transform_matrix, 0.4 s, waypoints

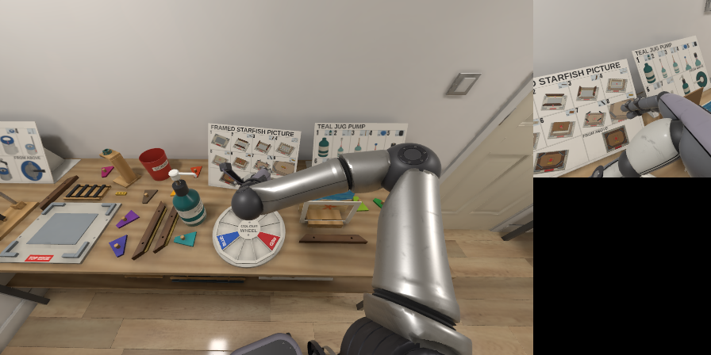R 541 -102 287, 75 28 -60, 34 -94 -1, 81, tips 13 -11 103, 20 89 104, 5 90 105, -8 34 56. Base. Camera 129 -30 699, 67 -21 -71, -30 -95 0
matrix: 0.561 0.343 0.754 0.541 0.199 -0.939 0.279 -0.102 0.804 -0.006 -0.595 0.287; gripper: 0.081; thumb: 0.013 -0.011 0.103; index: 0.020 0.089 0.104; middle: 0.005 0.090 0.105; ring: -0.008 0.034 0.056
base: 0.000 0.000 0.000

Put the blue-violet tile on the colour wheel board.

matrix: 0.561 0.342 0.754 0.540 0.201 -0.940 0.277 -0.101 0.803 -0.004 -0.596 0.286; thumb: 0.013 -0.010 0.103; ring: -0.008 0.033 0.056
base: -0.001 0.068 -0.041
